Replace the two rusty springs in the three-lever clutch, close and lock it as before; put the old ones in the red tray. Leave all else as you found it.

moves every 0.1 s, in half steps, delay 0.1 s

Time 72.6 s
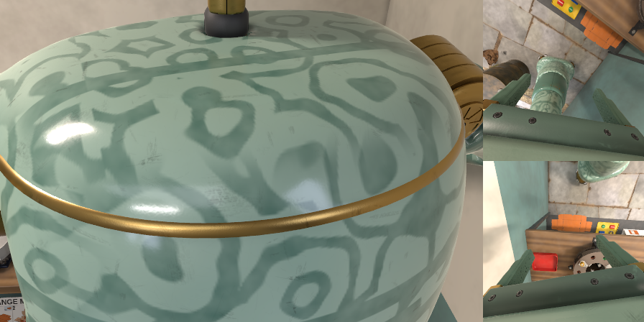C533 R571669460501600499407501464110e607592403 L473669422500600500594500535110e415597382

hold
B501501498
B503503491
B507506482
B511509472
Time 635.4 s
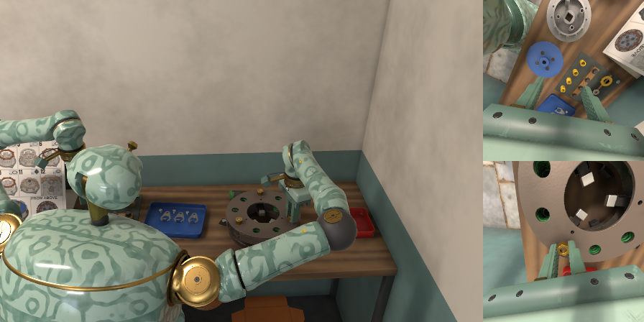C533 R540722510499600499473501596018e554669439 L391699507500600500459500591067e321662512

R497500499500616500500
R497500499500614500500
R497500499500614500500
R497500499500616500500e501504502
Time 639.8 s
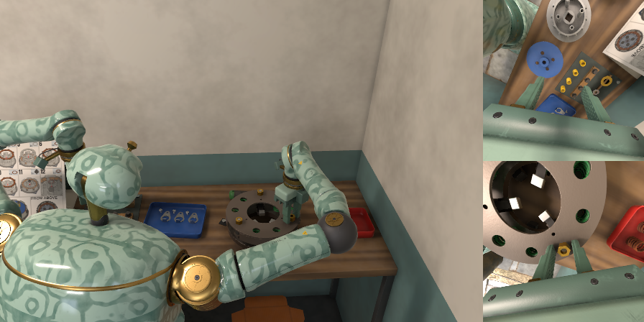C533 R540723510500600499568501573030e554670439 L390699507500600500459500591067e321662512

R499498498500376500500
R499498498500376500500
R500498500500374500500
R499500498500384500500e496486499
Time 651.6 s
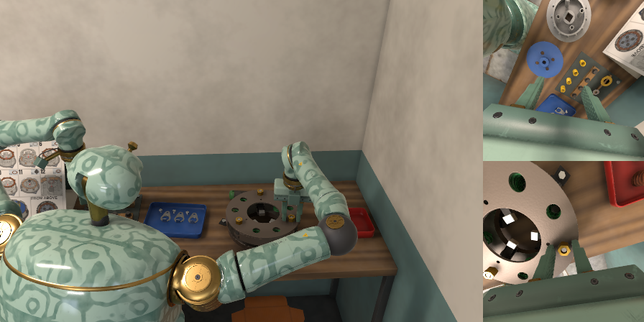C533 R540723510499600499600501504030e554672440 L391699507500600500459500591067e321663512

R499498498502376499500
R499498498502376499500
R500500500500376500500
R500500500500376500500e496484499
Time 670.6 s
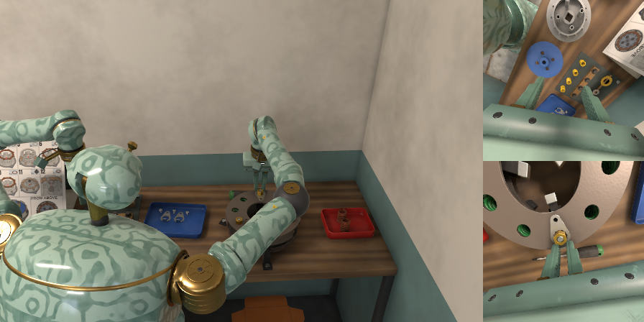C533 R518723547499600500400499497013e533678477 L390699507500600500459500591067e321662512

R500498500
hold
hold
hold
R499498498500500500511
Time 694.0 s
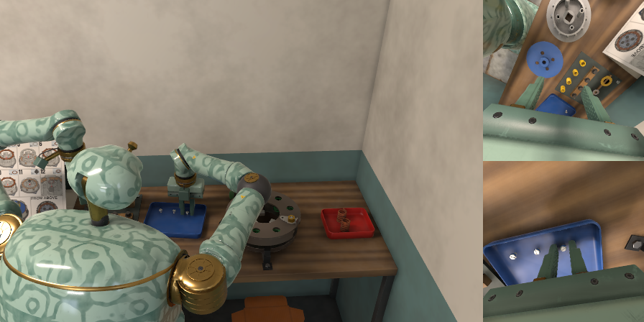C533 R460746543499600499600501492010e511682492 L390699507500600500459500591067e321663512

R500498500500500500497
hold
hold
R499496498
R499490498
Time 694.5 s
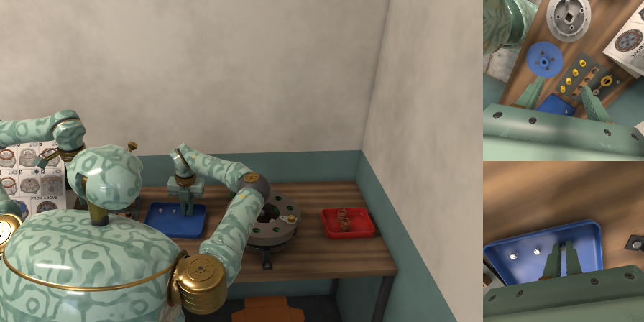C533 R460746543499600499600501492010e511682492 L390699507500600500459500591067e321663512

R499474498
R500452500
R500450500
R499472498
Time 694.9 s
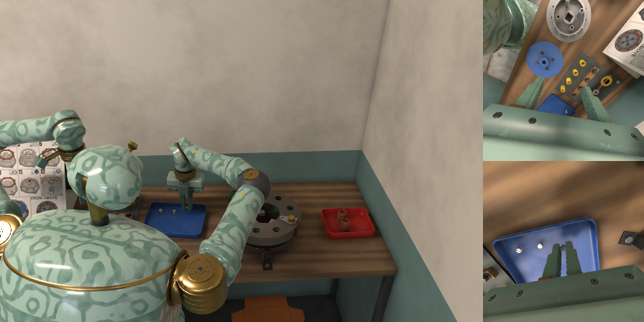C533 R460739543499600500600501492010e510679492 L390699507500600500459500591067e321663512

hold
hold
hold
hold
R502450499500498500500
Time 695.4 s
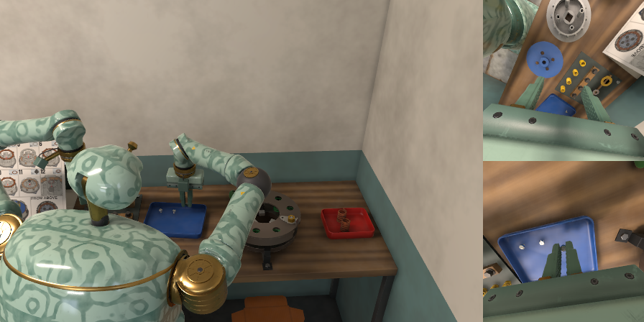C533 R459737543499600499600501492010e510677491 L390699507500600500459500591067e321663512

R504402499500494500500
R516384497500494500500
R534400493499494498500
R570438490500494500500
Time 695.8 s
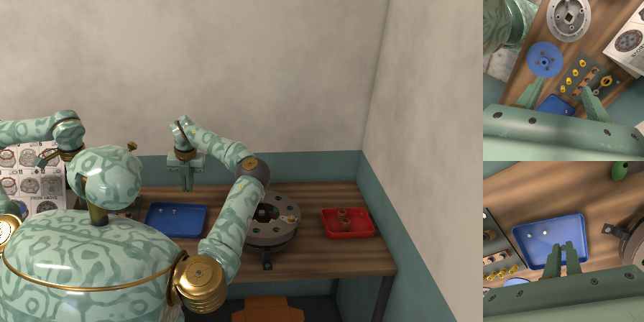C533 R463717542499600499600501496010e510664488 L390699507500600500459500591067e321663512

R600474484500494500500
R618496480500494500500
R618500482499494498500
R616498483499494498500
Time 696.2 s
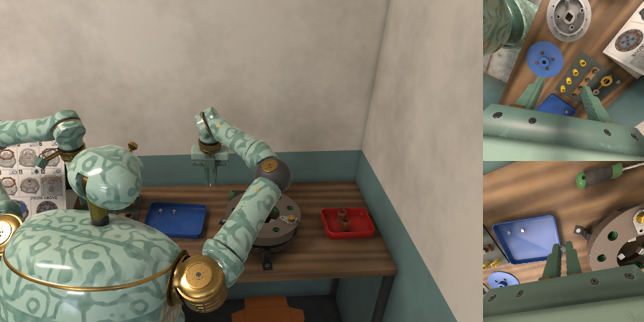C533 R483714540499600500600501500010e521663481 L391699507500600500459500591067e321663512

R618498482
R618500482500496500500
R614502482500494500500
R590512485
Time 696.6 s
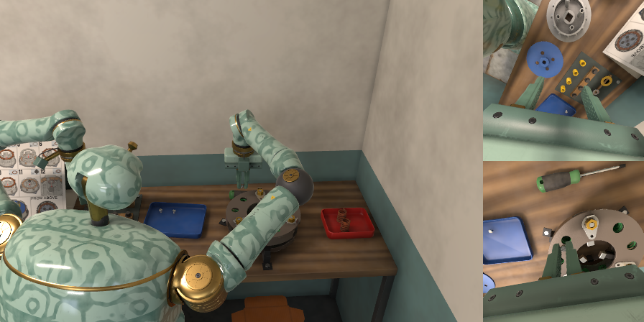C533 R507714536499600500600501504010e534663471 L391699507500600500459500591067e321663512

R562522490499496498500
R530518496
R510506499
hold
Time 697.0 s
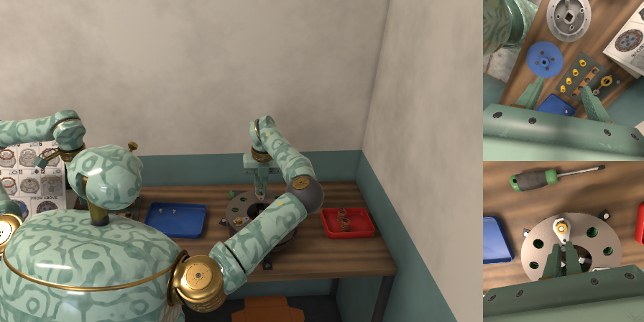C533 R519717535499600499600501506010e539665466 L391699507500600500459500591067e321663512

hold
R499508498
R501516497
R502520499498502501500
R502520499
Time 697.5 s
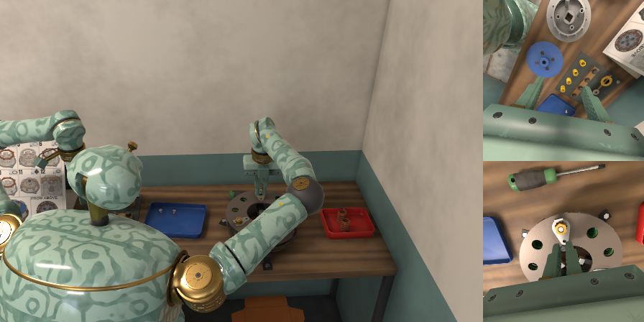C533 R519719535499600499600501506010e540666466 L390699507500600500459500591067e321663512

R500516500
R500510500
R499506498
R499504498
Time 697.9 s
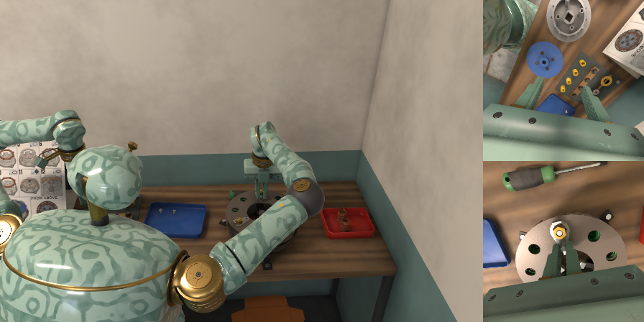C533 R519723535499600498600501505010e540668466 L390699507500600500459500591067e321663512

R499502498
hold
hold
hold
R499498498500500500509
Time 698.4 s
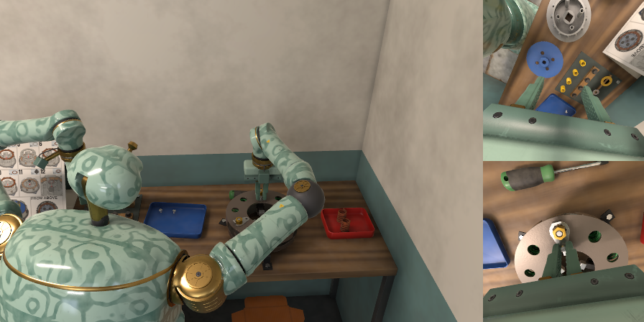C533 R519723535499600498600501505010e540668466 L390699507500600500459500591067e321663512

hold
hold
R500498500
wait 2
R499486498
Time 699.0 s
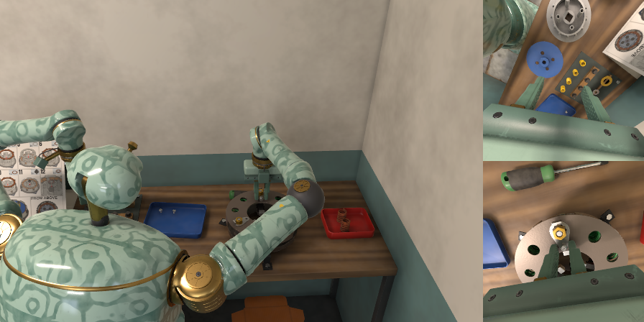C533 R519723535499600498600501505019e540668466 L390699507500600500459500591067e321663512

R499462498
R478450503
R438458510500502500500
R402478515500506500500
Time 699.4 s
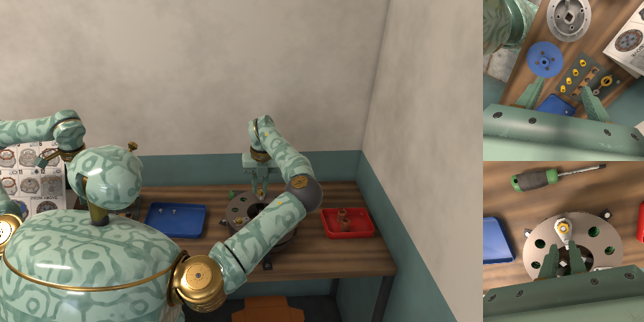C533 R516716535499600498600501505019e538665467 L391699507500600500459500591067e321663512

R384494517500506500500
R377502517500506500500
R375504518500506500500
R375504518500508500500
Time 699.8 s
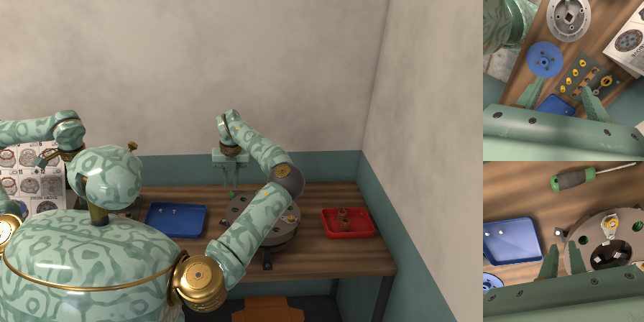C533 R492715539500600498600500501019e529663476 L391699507500600500459500591067e321663512

R375504518501508502500
R375504518501506502500
R375504518501506502500
R387518516502506499500
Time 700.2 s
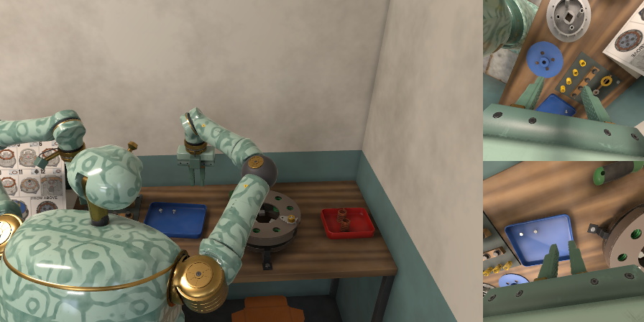C533 R466716543499600498600500496019e513664486 L391699507500600500459500591067e321663512

R407546511502504499500
R437572508501504502500
R472590505501502502500
R494590500
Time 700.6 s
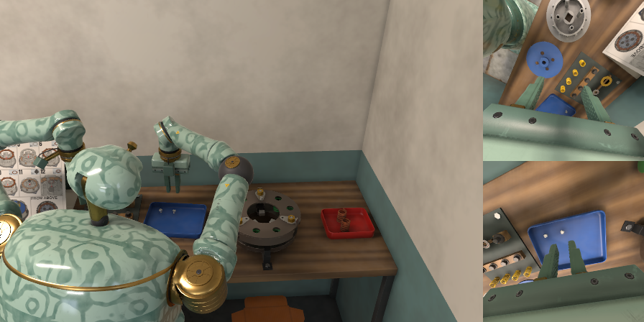C533 R448727545500600498600500492019e499669493 L390699507500600500459500591067e321663512

R501580497
R502554499
R502526499
hold
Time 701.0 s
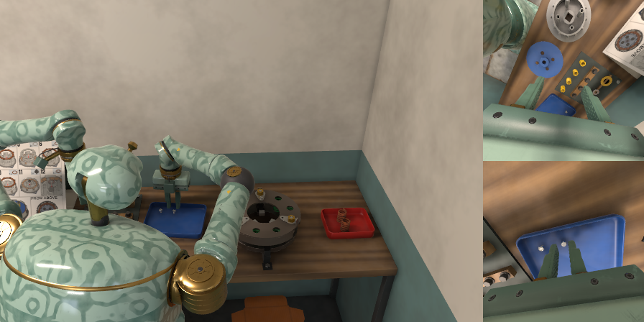C533 R448742545499600498600500492019e500679495 L390699507500600500459500591067e321663512

R499498498
hold
R499502498
R499508496
R501516496
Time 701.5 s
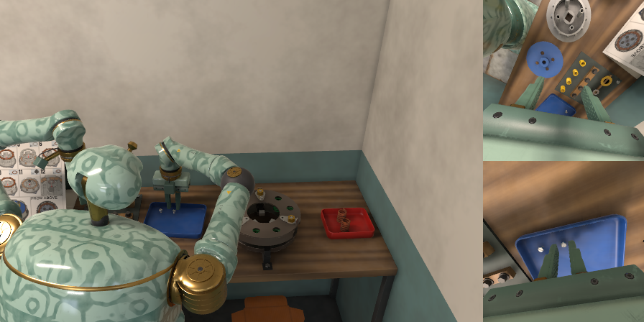C533 R448742545499600498600500492019e500679495 L390699507500600500459500591067e321663512

R501518497
R499514498
R499506498
hold
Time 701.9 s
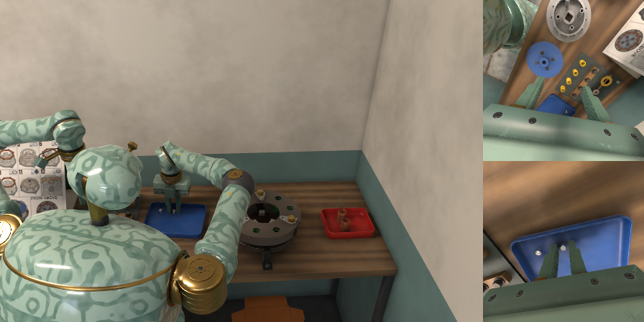C533 R448745544499600498600500492019e500682496 L390699507500600500459500591067e321663512

hold
R500500500500500500490
hold
hold
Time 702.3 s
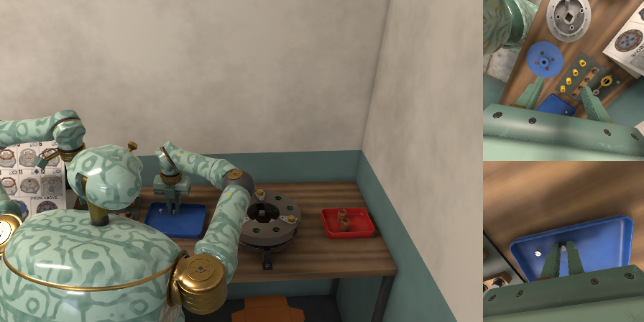C533 R448746544499600498600500492010e500682496 L390699507500600500459500591067e321663512

R499498498500500500497
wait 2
R499496498
R500490500
R500474500
R500452500
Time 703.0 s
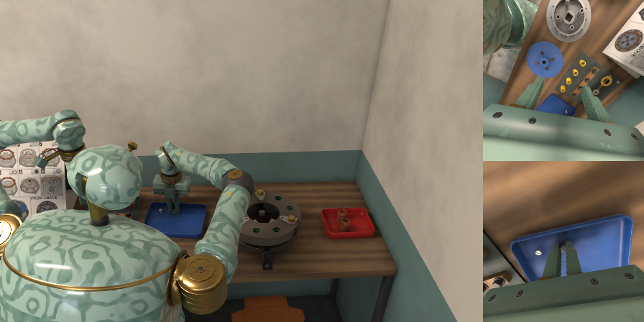C533 R448745544499600498600500492010e500681496 L390699507500600500459500591067e321663512

R499450498
R499470498
hold
hold
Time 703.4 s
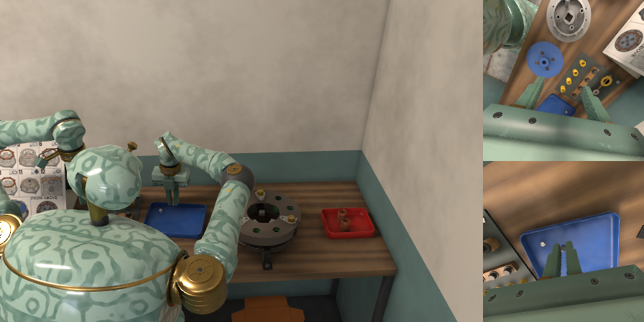C533 R448737544499600498600501492010e500676495 L390699507500600500459500591067e321663512

hold
hold
R502446499500514500500
R506396498500530500500
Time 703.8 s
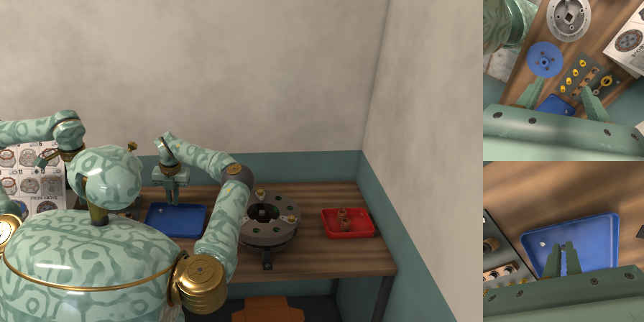C533 R448736544499600498600500492010e500676495 L390699507500600500459500591067e321663512

R523382486502540499500
R545406471500542500500
R578446456500542500500e580474461
R603480441500540500500e607498453
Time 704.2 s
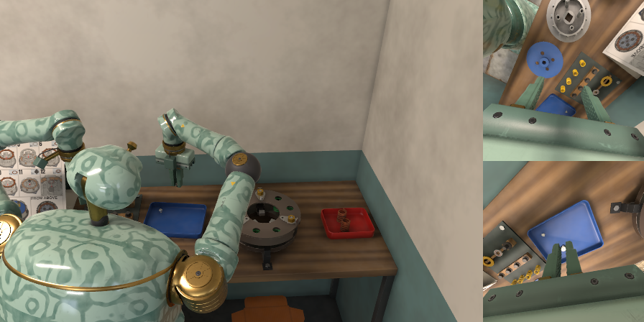C533 R455714541499600499593501464010e503664491 L390699507500600500459500591067e321663512

R613498434498538501500
R614500431498538501500
R614500431497538499500
R615500433497536499500
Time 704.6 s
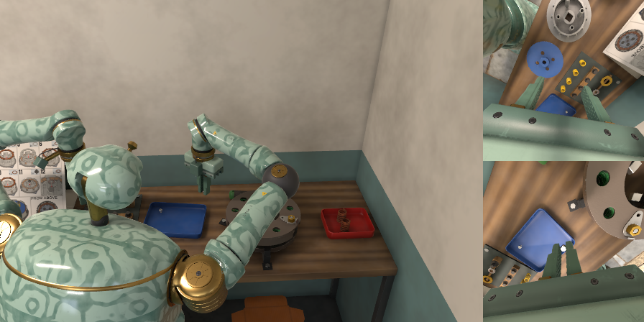C533 R478713528498600499580501440010e526665479 L390699507500600500459500591067e321662512

R615500433497536499500
R611502434499536498500
R591514445499530498500
R565526460497522499500
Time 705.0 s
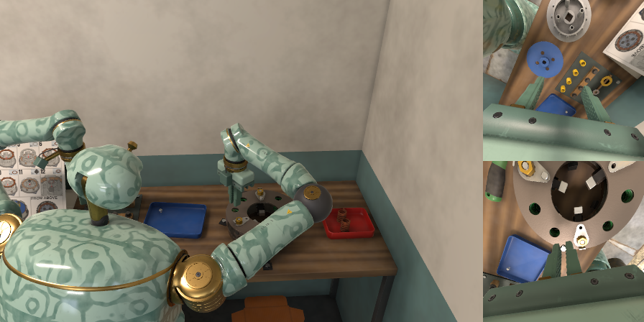C533 R503714514499600500560500420010e546668457 L391699506500600500459500591067e321662512

R535522478497512499500
hold
hold
hold
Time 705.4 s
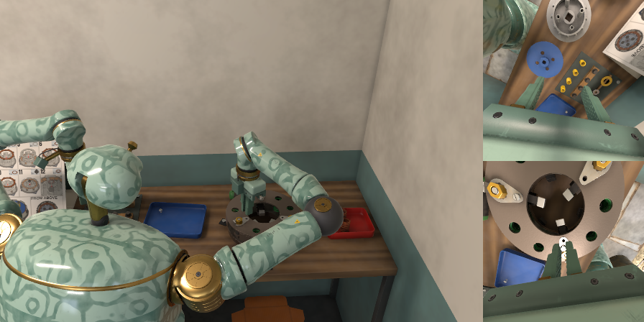C533 R507717511499600499555499417010e549670453 L390699507500600500459500591067e321662512

R500508500
R500516500
R499520498
R499518498
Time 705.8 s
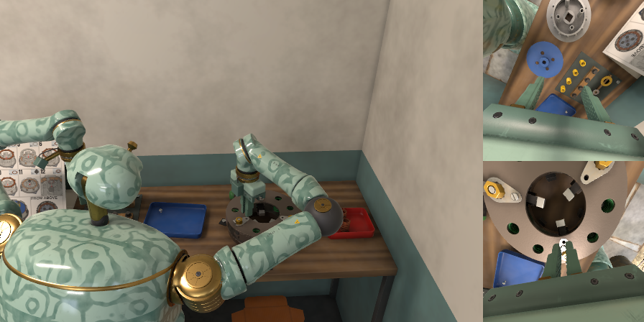C533 R507719511499600498556499417010e549671453 L390699507500600500459500591067e321662512

R499514498
R499510498
R499506498
R499504498
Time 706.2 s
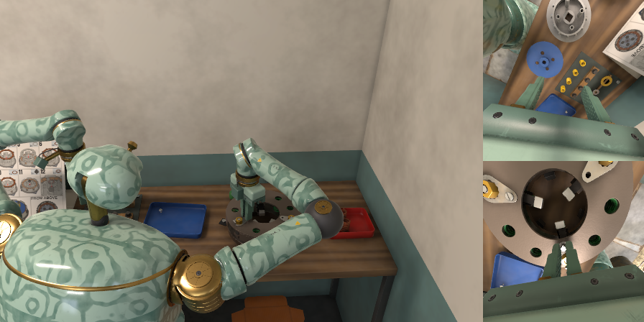C533 R507722511499600499555499417010e549673453 L390699507500600500459500591067e321662512

R499502498
hold
R500500500
hold
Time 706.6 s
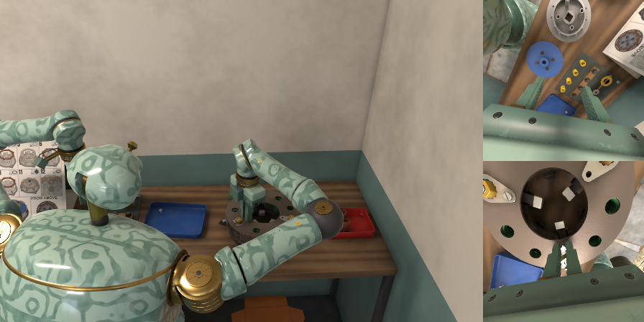C533 R507723511499600499555499417010e550673453 L390699507500600500459500591067e321662512

hold
hold
R500496500502500499509
hold
hold
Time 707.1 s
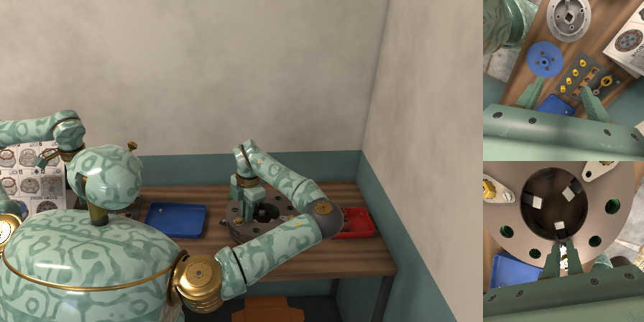C533 R507723511499600499555499417019e550673453 L390699507500600500459500591067e321662512

hold
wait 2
R499484498
R499458498
R476448510500490500500
